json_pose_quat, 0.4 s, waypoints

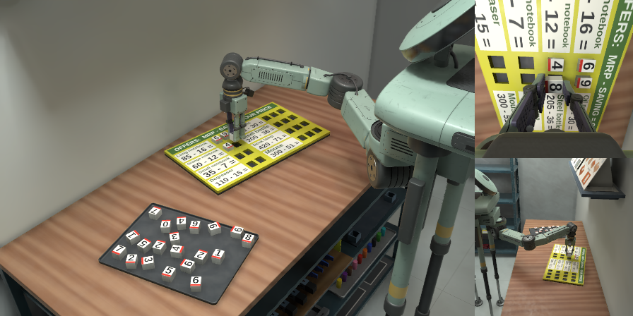R 824 -63 74, -1 1 -100, 99 -14 -1, 30. Base. Camera -209 1060 1025, 55 -61 -57, -75 -65 -4
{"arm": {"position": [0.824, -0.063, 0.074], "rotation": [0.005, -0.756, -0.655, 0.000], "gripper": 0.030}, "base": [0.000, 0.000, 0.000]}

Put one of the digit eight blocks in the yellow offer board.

{"arm": {"position": [0.826, -0.069, 0.064], "rotation": [-0.001, -0.762, -0.647, 0.001], "gripper": 0.025}}
